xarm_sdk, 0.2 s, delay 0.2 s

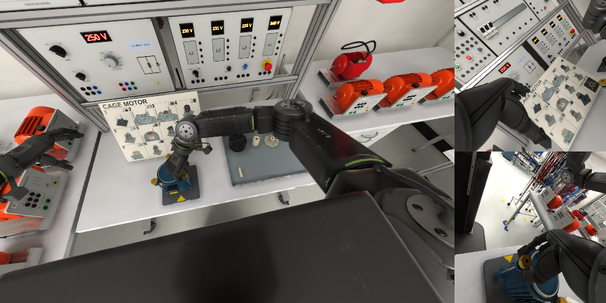R 359 107 182, 0 0 -100, -64 76 0, 16, tips 6 18 105, 21 57 106, 6 38 59, -8 35 52, -18 34 47. L 429 382 337, 38 -18 -91, -82 38 -42, 81, tips 13 10 103, 18 -89 104, 3 -90 105, -11 -90 102, -24 -88 86. Base. Camera 118 -11 721, 49 -10 -87, -20 -98 0
right.set_servo_cartesian([358.9, 106.8, 181.8, 179.9, 0.0, -139.8])
right.set_gripper_position(171)
right.move_thumb(6.3, 18.3, 104.5)
right.move_index(20.8, 56.6, 105.7)
right.move_middle(5.6, 37.5, 58.9)
right.move_ring(-8.4, 34.5, 51.6)
right.move_little(-17.6, 33.6, 47.3)
left.set_servo_cartesian([429.5, 381.9, 337.0, -155.2, -0.1, -114.8])
left.set_gripper_position(850)
left.move_thumb(12.7, 10.3, 103.3)
left.move_index(17.7, -89.0, 104.3)
left.move_middle(3.3, -89.5, 105.3)
left.move_ring(-10.6, -90.1, 102.1)
left.move_little(-23.6, -87.9, 85.7)
base.move(0.0, 0.0, 0.0)

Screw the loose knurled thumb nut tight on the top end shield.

right.set_servo_cartesian([358.7, 106.9, 181.6, 179.9, 0.0, -139.8])
right.set_gripper_position(0)
right.move_thumb(6.0, 34.1, 103.4)
right.move_index(21.2, 41.3, 102.6)
right.move_middle(5.6, 37.5, 58.1)
right.move_ring(-8.4, 34.5, 51.5)
right.move_little(-17.3, 33.7, 47.5)
left.set_servo_cartesian([429.5, 382.0, 337.0, -155.2, -0.1, -114.8])
left.move_thumb(12.6, 10.3, 103.3)
